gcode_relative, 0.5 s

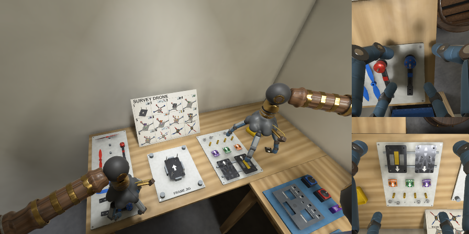R 475 -381 231, 0 0 -100, 71 71 0, 195, tips 0 -110 179, 109 0 179, 0 109 179, -109 0 179. L 442 232 64, 0 0 -100, -77 -64 0, 101, tips 0 66 179, 55 0 179, 0 -55 179, -55 0 179. Base. Camera 116 170 852, 68 -28 -68, -33 -94 6

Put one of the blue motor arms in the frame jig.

T2 G91 G1 X-0.6 Y-0.2 Z0.1 A0.0 B0.0 C0.0 S56.8
T2 M100 (thumb) 0.0 -19.9 0.1
T2 M100 (index) -18.2 0.0 0.2
T2 M100 (middle) 0.0 16.7 0.2
T2 M100 (ring) 15.3 0.0 0.1
